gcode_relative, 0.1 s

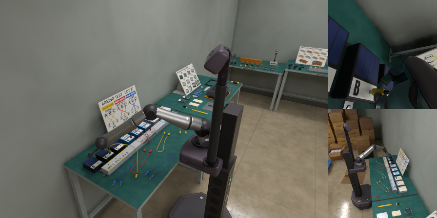R 629 293 70, -11 -45 -88, 94 -34 6, 0, tips 16 38 124, 16 59 126, 7 45 63, -10 43 56, -22 42 51. Base. Camera -328 1086 1040, 47 -75 -47, -85 -53 0

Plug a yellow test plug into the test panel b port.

G91 G1 X-0.4 Y-0.2 Z-2.2
M100 (thumb) -0.1 2.7 -2.3
M100 (index) 0.5 -2.7 -2.6
M100 (little) -0.3 0.0 -1.1
